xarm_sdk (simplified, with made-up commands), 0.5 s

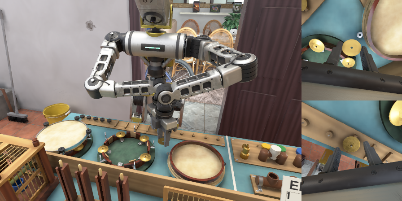R 255 70 844, -1 0 -100, 65 -76 0, 54. L 407 119 887, -1 1 -100, 76 65 0, 43. Base. Camera 998 214 1398, -85 -21 -48, -25 97 0
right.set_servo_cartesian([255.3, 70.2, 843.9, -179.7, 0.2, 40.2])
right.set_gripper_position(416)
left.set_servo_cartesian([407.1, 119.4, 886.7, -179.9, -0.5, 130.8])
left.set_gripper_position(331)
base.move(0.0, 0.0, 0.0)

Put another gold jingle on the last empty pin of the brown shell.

right.set_servo_cartesian([255.4, 70.1, 844.2, -179.9, 0.0, 40.3])
left.set_servo_cartesian([487.5, 26.3, 887.1, -180.1, -0.2, 126.3])
left.set_gripper_position(254)
base.move(-0.1, 0.0, 0.0)
